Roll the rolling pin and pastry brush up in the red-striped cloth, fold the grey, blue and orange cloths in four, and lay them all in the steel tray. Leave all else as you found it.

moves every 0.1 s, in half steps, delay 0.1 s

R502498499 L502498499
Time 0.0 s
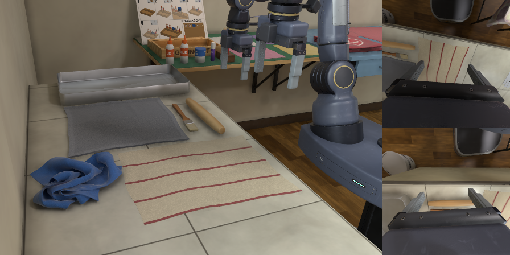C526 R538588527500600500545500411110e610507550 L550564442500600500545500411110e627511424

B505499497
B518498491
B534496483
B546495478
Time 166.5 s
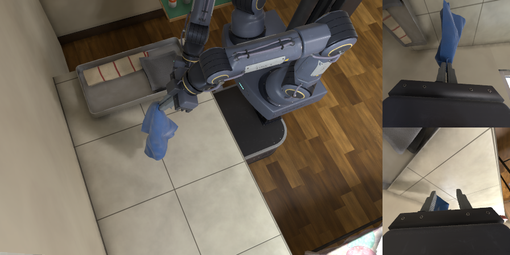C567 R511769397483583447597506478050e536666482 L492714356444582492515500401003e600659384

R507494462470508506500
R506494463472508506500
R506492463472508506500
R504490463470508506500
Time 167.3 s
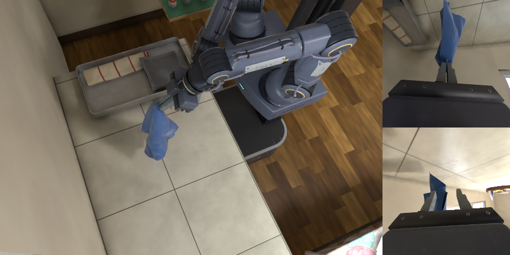C567 R513767380468551420593503464050e554668455 L493714356444582492515500401003e600659384

R504492468474508505500
R505494481483504505500
hold
hold
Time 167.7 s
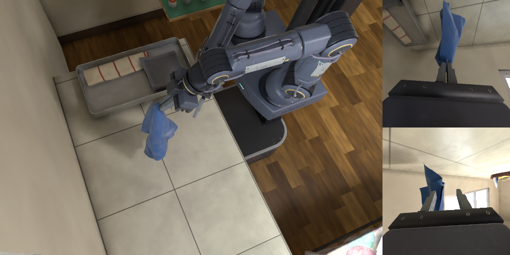C567 R513766374463537415592500460050e557672447 L493714356444582492515500401003e600659384

hold
R493504488500500500480
R485510471
R482512464
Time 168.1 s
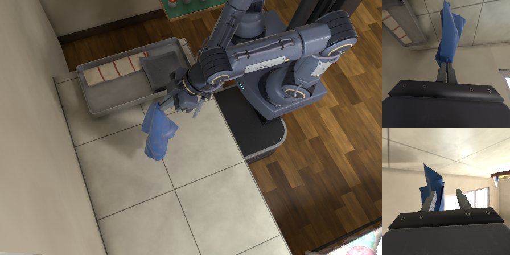C567 R512767372463537415592500460050e556674445 L493714356444582492515500401003e600659384

R483510466
R482510469
R481510467
R483512466
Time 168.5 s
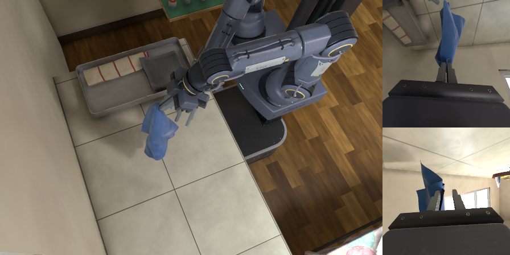C567 R508769364463537415592500460030e553678440 L493714356444582492515500401003e600659384

R484510468
R490506482
R498500496
hold
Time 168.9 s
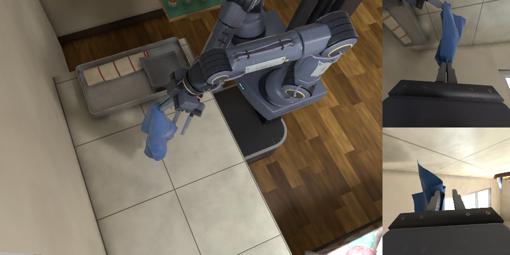C567 R505772359463537415592500460030e552681438 L493714356444582492515500401003e600659384

hold
hold
hold
hold
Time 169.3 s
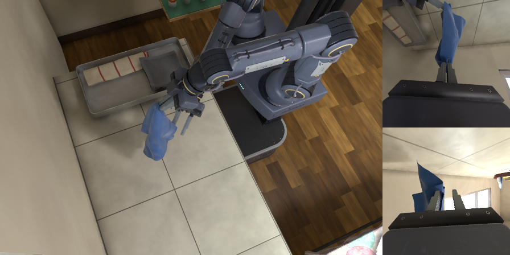C567 R505771359463537415592500460030e552681438 L493714356444582492515500401003e600659384

hold
hold
hold
hold
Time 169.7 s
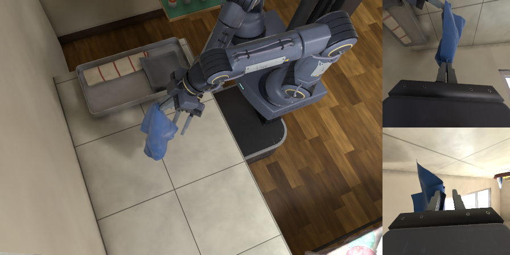C567 R505771359463537415592500460030e552681438 L493714356444582492515500401003e600659384

hold
hold
hold
hold
hold
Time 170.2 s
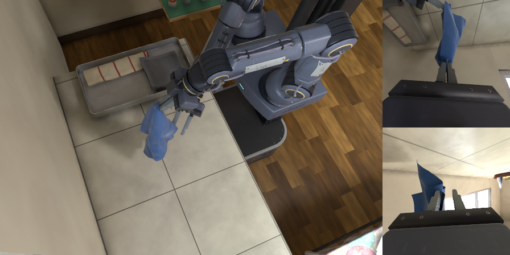C567 R505771359463537415592500460030e552681438 L493714356444582492515500401003e600659384

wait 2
R501498502500500500470
R498500501
R494502501
R494502501
